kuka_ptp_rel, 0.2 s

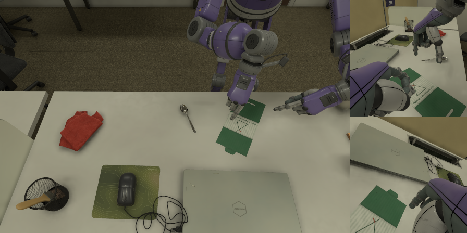R joints 74 12 -37 94 12 -105 53, 579 -83 123, -13 5 -99, 94 -33 -14, 55, tips 15 -1 124, 15 95 127, 6 43 74, -10 40 66. L joints 68 22 -18 81 72 -90 -11, 541 98 124, -37 -36 -86, -71 70 2, 0, tips 33 -78 94, 29 -110 121, 6 -40 64, -10 -38 59. Torso joints 394. Base. Camera 1007 -232 718, -51 -9 -86, -16 99 -1

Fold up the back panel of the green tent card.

R: PTP_REL {A1 4.07, A2 -0.33, A3 -6.58, A4 -9.67, A5 3.29, A6 7.63, A7 3.92}
R: GRIP(43.2)
R: SET_thumb({thumb_x 0.1, thumb_y 6.1, thumb_z -8.6})
R: SET_index({index_x 0.0, index_y -3.9, index_z -4.4})
L: PTP_REL {A1 0.61, A2 -2.18, A3 -1.35, A4 -6.01, A5 -1.38, A6 2.99, A7 -4.01}
